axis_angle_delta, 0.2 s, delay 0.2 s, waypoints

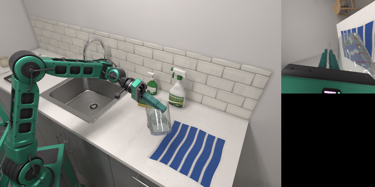R 901 -44 1167, 64 -70 -31, 4 44 -90, 9. Camera 689 -616 1713, 15 78 -60, 98 -20 -2

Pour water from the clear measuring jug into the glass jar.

position: 0.0 0.6 0.6; rotation: -0.99 0.10 0.00 2.5; gripper: 0.0
